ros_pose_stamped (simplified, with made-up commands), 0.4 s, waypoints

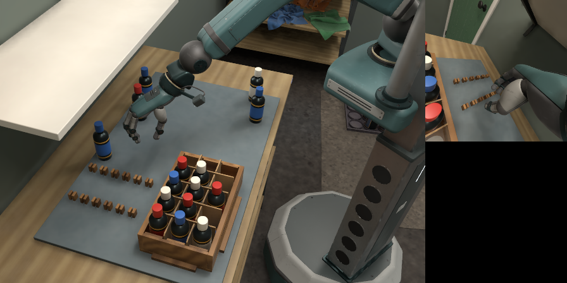R 277 687 976, -2 10 -99, 39 92 9, 32, tips 15 23 125, 21 70 126, 4 70 125. Base. Camera -409 1058 1690, 55 -47 -69, -62 -78 4
pose: {position: {x: 0.2774, y: 0.6874, z: 0.9760}, orientation: {x: -0.196, y: -0.979, z: -0.049, w: 0.019}}
gripper: {position: 0.0320}
thumb: {thumb_x: 0.0146, thumb_y: 0.0233, thumb_z: 0.1247}
index: {index_x: 0.0213, index_y: 0.0704, index_z: 0.1258}
middle: {middle_x: 0.0043, middle_y: 0.0703, middle_z: 0.1254}
base: {forward: 0.0000, left: 0.0000, turn_left: 0.000}

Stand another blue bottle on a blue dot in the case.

pose: {position: {x: 0.4309, y: 0.7449, z: 0.9723}, orientation: {x: -0.311, y: -0.927, z: -0.205, w: 0.037}}
gripper: {position: 0.0319}
thumb: {thumb_x: 0.0147, thumb_y: 0.0234, thumb_z: 0.1247}
index: {index_x: 0.0213, index_y: 0.0703, index_z: 0.1259}
middle: {middle_x: 0.0043, middle_y: 0.0710, middle_z: 0.1254}
base: {forward: -0.0001, left: 0.0000, turn_left: 0.000}
